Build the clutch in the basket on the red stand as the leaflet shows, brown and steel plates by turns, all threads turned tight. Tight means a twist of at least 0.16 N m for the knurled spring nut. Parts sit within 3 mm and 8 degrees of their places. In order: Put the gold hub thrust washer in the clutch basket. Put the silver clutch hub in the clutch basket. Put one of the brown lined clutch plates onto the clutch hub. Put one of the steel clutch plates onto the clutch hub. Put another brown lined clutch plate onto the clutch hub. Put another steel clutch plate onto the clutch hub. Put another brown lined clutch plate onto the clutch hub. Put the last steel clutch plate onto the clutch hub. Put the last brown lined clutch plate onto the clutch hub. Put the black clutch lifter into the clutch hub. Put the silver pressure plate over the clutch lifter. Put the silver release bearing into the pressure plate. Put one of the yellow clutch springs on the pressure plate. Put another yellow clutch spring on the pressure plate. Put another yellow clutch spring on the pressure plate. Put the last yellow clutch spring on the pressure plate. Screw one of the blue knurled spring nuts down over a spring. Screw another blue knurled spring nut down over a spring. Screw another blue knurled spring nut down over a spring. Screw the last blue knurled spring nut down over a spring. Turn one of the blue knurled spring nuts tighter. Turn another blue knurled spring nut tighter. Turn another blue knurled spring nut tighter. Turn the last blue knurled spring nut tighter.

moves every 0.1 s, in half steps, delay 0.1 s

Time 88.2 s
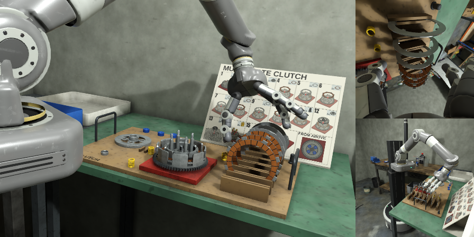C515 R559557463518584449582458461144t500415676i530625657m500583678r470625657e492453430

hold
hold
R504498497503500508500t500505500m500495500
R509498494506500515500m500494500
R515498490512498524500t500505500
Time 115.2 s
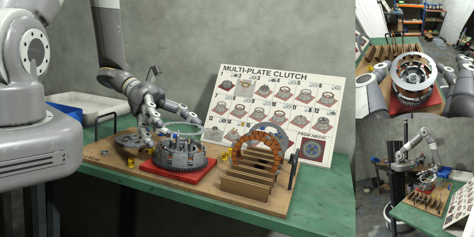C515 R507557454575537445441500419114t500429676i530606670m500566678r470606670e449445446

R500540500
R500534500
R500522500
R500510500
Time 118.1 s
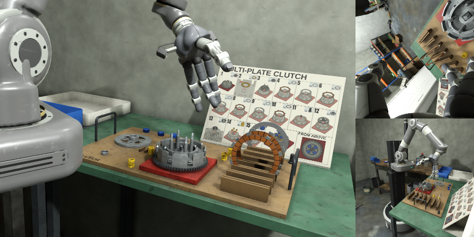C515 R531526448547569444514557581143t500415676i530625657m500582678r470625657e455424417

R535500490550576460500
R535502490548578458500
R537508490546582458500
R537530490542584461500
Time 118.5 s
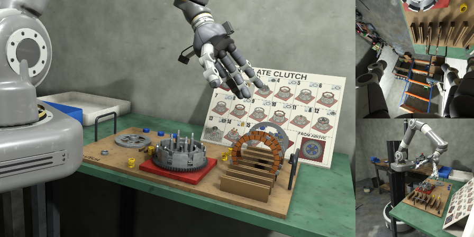C515 R537527446538575446567518572144t500415676i530625657m500582678r470625657e458425417

R535554490540584461500
R535572490536586462500
R535580488534586462500
R533582491529580465500
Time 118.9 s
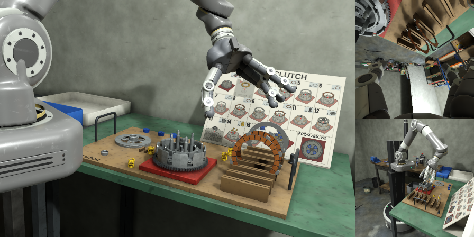C515 R546542444524582448597475505143t500415676i530625657m500582678r470625657e467433425

R529578491524570472500e542536524
R521560495517550479500
R512538496512530486500
R502516498507514493500
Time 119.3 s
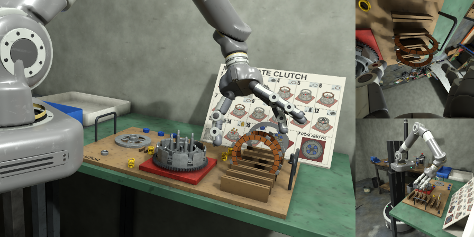C515 R551556443517585451585462463143t500415676i530625657m500582678r470625657e474439429

hold
hold
hold
hold
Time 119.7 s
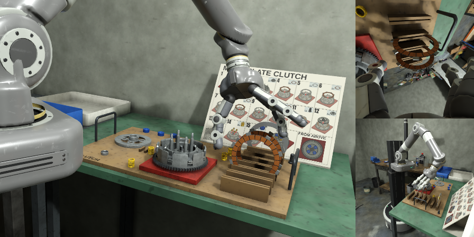C515 R550556443517586452584462461143t500415676i530625657m500582678r470625657e474439429

R504506497
R509514493500502500500
R513528492
R517540491
R515538494
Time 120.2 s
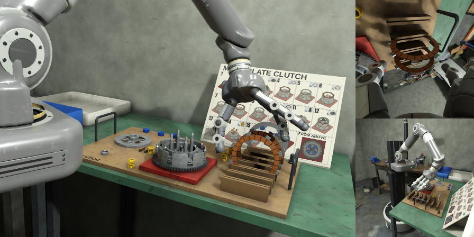C515 R552560441516586451583462460143t500415676i530625657m500582678r470625657e476441430

R511530494
R508520497
R506514497
hold
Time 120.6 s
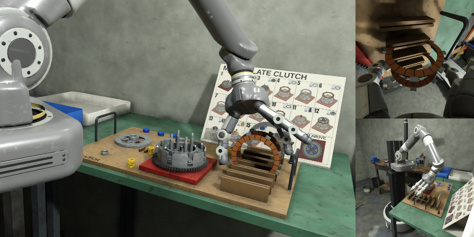C515 R555567440516586451584462460143t500415676i530625657m500582678r470625657e479445432

R500502498
hold
hold
Rt500505500m500496500
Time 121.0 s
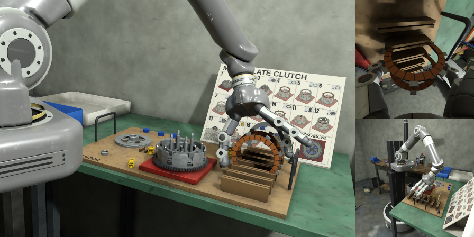C515 R555568440516586451583462460143t500415676i530625657m500582678r470625657e479445433

Rm500495500
Rt500505500m500495500
Rt500503500m500495500
Rt500502500m500495500
Rt500502500
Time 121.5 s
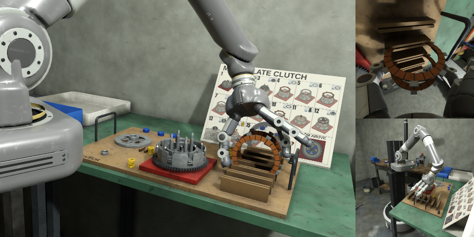C515 R555568440516586451583462460131t500421676i530625657m500575678r470625657e479445433

Rt500500501i500499501m500497501r500499501
Rt500503501i500495504m500495501r500495505
R500498500i500493506r500493506
R500486500t500505501i500492506m500493501r500492506
R500474500i500493506r500495504
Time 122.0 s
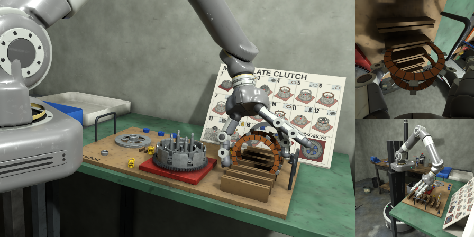C515 R555567440516586451584462460130t500421676i530621660m500574678r470621661e479445432

R500462500i500492505r500498501
R500456500498498502500i500493505r500501499
R496450501497492505500i500492505
R492446503495482507500
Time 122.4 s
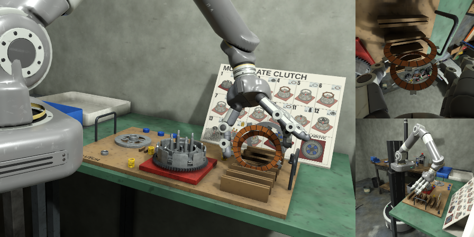C515 R555560440516586451584462461129t500421676i530611667m500574678r470610669e477442430

R485430504492464511500i500495503r500504497
R477414506487448518500
R473402508481434523500
R469402509476426528500
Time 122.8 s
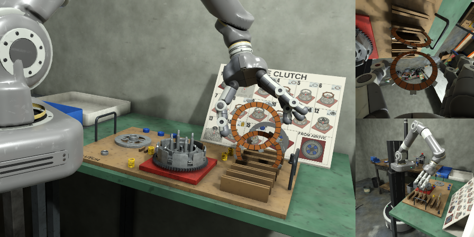C515 R551542441523584451595470494129t500421676i530606670m500574678r470610669e468431421

R467422509472424529500
R469446509470426527500
R469472509466428528500
R469492511464428528500
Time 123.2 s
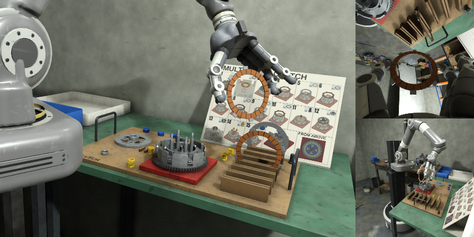C515 R545526443535580451585495552129t500421676i530605671m500574678r470610669e460424414

R469502509462428528500
R467502509462430528500
R467500509460432529500
R467500509458432529500
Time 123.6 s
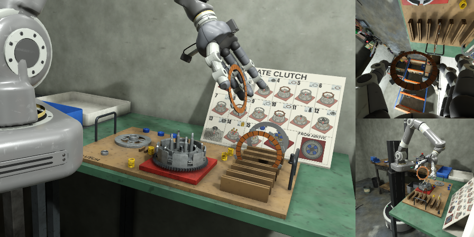C515 R539526445544575451550526583129t500421676i530605671m500574678r470610669e457423412

R469502509454434528500
R469502509452436528500
R467502509452436528500
R467502509449438526500
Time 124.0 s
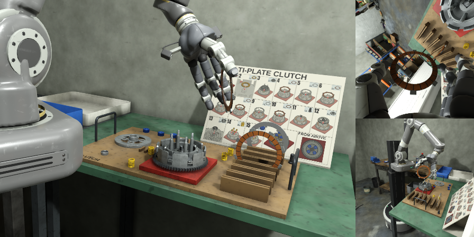C515 R532526447554568451496560580129t500421676i530605671m500574678r470610669e453422412

R469500507448440527500
R469502509446442527500
R469502509443442525500
R469502507441444526500
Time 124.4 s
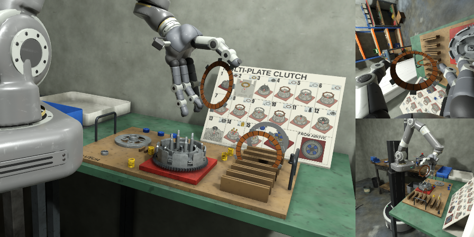C515 R525526449563561453452579538129t500421676i530605671m500574678r470610669e450421412

R467504509439446526500
R469512509437448524500
R469532507437450522500
R469554509435452522500
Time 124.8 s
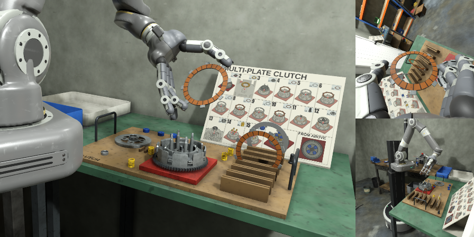C515 R518527451572553455434571476129t500421676i530605671m500574678r470610669e447422415

R469574509433454523500
R469584509433456523500
R473586506436460520500
R477582506444466517500
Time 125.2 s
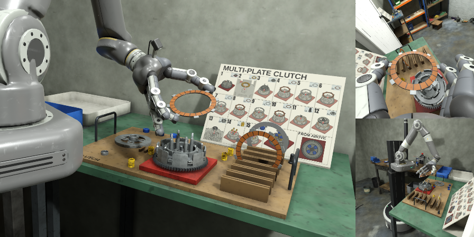C515 R511544453581542458445528421129t500421676i530605671m500574678r470610669e446433433

R481562505459476512500
R488538502477486508500
R496518501490494504500
hold
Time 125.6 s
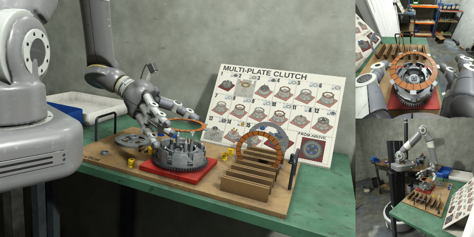C515 R507556454584537460457501410129t500421676i530605671m500574678r470610669e445440441

R500500500
hold
hold
hold
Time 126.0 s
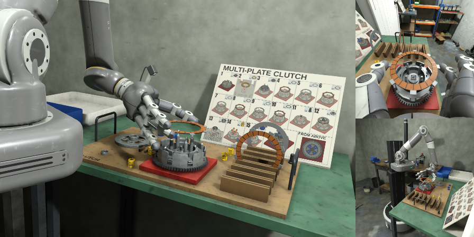C515 R507556454584537461457500409129t500421676i530605671m500574678r470610669e445440442

R500512500500498500500
R498526498
R498542498
R500554500
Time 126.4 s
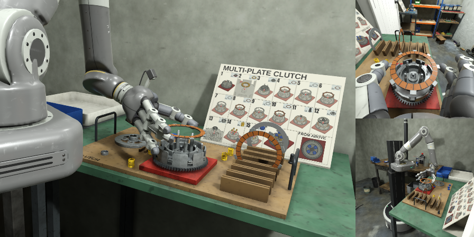C515 R507562454584537461458500409129t500421676i530605671m500574678r470610669e445444445

R502550500
R500538500e512530522
R500526500
R500520498
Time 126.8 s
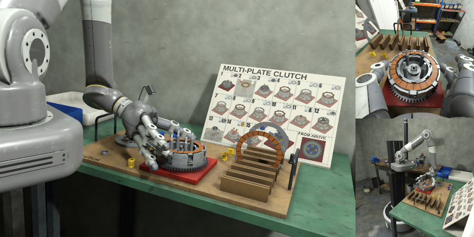C515 R507570454584537461458500409129t500421676i530605671m500574678r470610669e447450450

R500512498
hold
hold
hold
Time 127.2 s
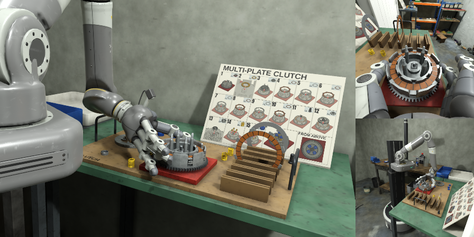C515 R507572454584537461458500409129t500421676i530605671m500573678r470610669e447452452

hold
R500498500t500503501m500495501r500503498
Rt500501500m500498500r500501499
R500498500t500499500m500501500r500501500
Rt500498500m500502500
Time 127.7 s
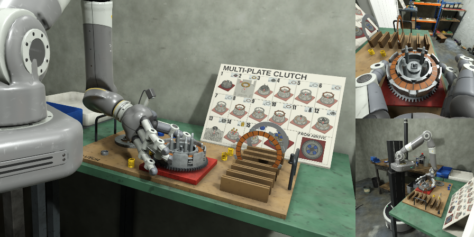C515 R507572454584537461458500409130t500420676i530605671m500574678r470611668e447452452

Rt500497500m500504500
R500498500t500496500m500504500r500499501
R500486500i500509494m500506500r500507495
R500470500i500513492r500511492
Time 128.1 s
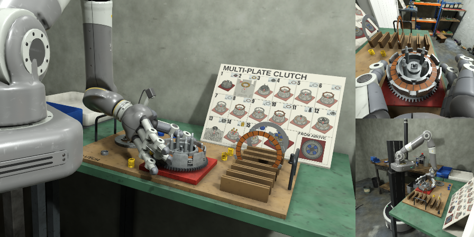C515 R507572454584537461458500409138t500417676i530605671m500578678r470610669e447452452

R502442500504500499500i500513491r500511491
R509416503508500501500i500510492
R525406506523504502500i500507494r500505496
R540406510537506506500i500506495r500505496
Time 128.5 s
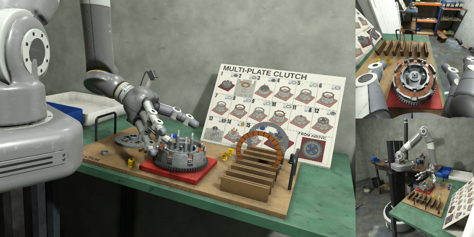C515 R509555455584541464458508410143t500415676i530621660m500582678r470619662e446437438

R555412516550512510500r500505496
R570418521563518514500r500503497
R583428527574522519500
R596446529581530526500
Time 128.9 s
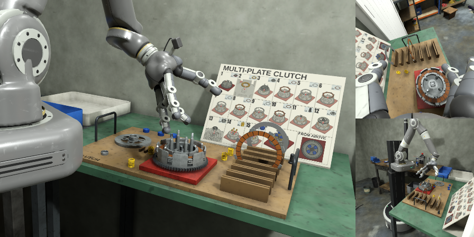C515 R524537460574563479444541428143t500415676i530624657m500582678r470624658e450421412

R602466530584536533500
R594488530574536533500
R581504528562534533500
R575514525554532534500
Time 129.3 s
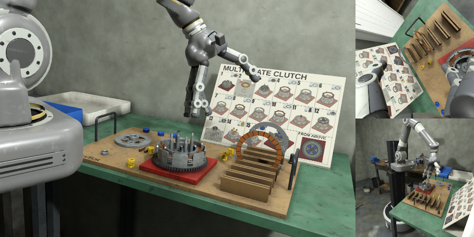C515 R542533466556583499421553470143t500415676i530624657m500582678r470624657e455418402

R576530522548534535500
R576548522544536538500
R575558525543536542500
R576566522542538546500
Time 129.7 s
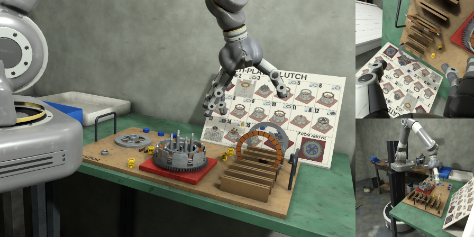C515 R558540472534592518406533510143t500415676i530624657m500582678r470624657e471423401

R576574520538538549500
R562568521531530542500
R539552516521520531500
R516530510511512517500
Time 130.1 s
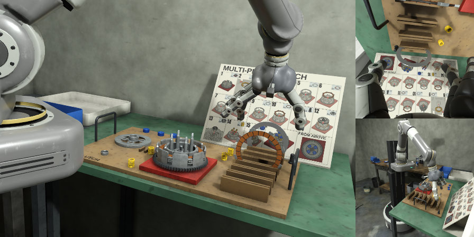C515 R573554476510593536409494540143t500415676i530624657m500582678r470624657e500441397

hold
hold
hold
hold
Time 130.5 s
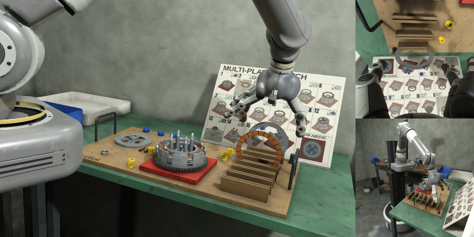C515 R574556477509592537410491542143t500415676i530624657m500582678r470624657e502442397

hold
R500508500500500502500t500502500m500498500
R500518498501500504500t500505500m500495500
R500532500m500495500
R496542503t500504500m500495500e512516512
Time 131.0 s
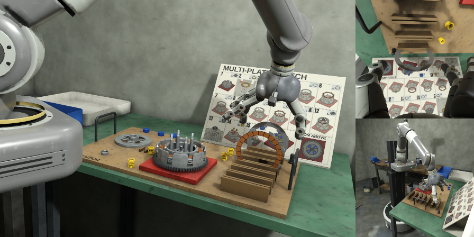C515 R574559477507592538410490542137t500418676i530624657m500578678r470624657e504445397

R494540501t500503500
R496532501
R498522498
R498516500t500501501i500498502m500494501r500498502
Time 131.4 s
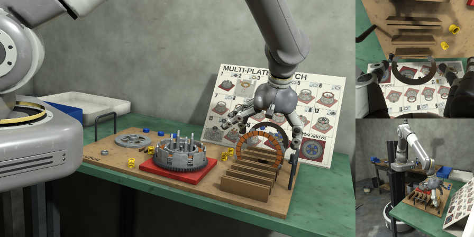C515 R573566477507592538410490542130t500422676i530624657m500575678r470624657e506447399

Rt500501500i500501500m500499500r500501500
Ri500499501m500496500r500499501
Ri500501499m500503499r500501499
hold
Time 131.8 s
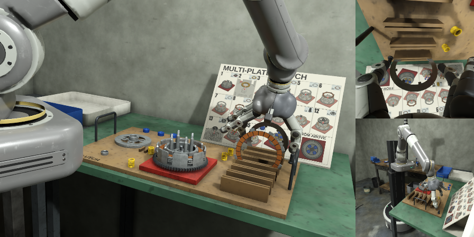C515 R573568477507592538410490542126t500423677i530625657m500572678r470625657e506448399

Rt500503500m500497500r500502498
Rt500505499m500495500
hold
Rt500504500m500495500
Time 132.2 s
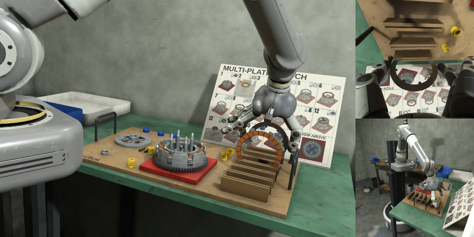C515 R573568477507592538410490542120t500427676i530622660m500570678r470622659e506448399

hold
Rt500502500
Rt500500501i500503498m500497500
Rt500502501i500499500m500493501r500499501
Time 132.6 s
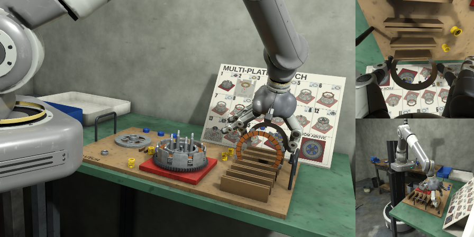C515 R573568477507592538410490542116t500428676i530622660m500567678r470622660e506448399

Ri500496503r500496503
R500488500t500506500i500492506m500493501r500495504
R500476500i500492506r500495504
R500462500i500492506r500494505
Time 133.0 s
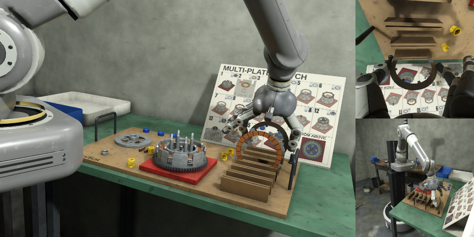C515 R573566477507592538410490542114t500428676i530617663m500565678r470618663e506447399

R498456498500500502500t500504500i500492505m500493500r500494504
R493452497501504506500i500492505r500497502
R487450494504512512500
R470436487508524525500t500505501r500497502
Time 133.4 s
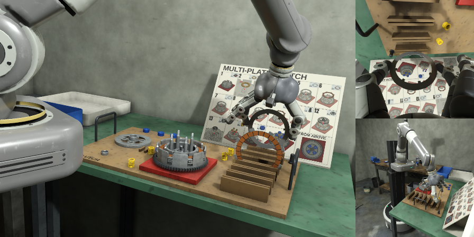C515 R571555477505592539412485546114t500428676i530607670m500565678r470612667e502442397

R452422477512536539500
R436412470512546553500
R426416467512550563500
R422438468507552570500
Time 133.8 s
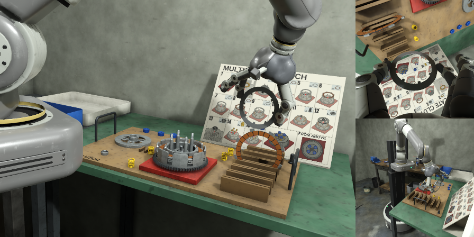C515 R560540472489588547437458565114t500428676i530606670m500565678r470609669e496435390

R422464466503550572500
R424486466499546573500
R422500466494544576500
R422514468488542579500
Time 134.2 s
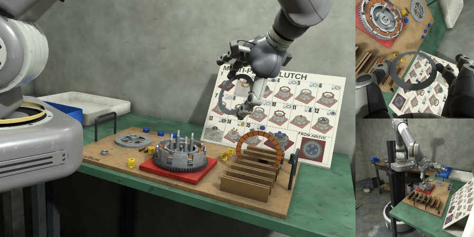C515 R542532464465575557494438578114t500428676i530606670m500565678r470609669e492431384

R422530466484538579500
R422554466480534578500e539532502
R422576466478530576500e554546508
R427584471477524572500e564560508
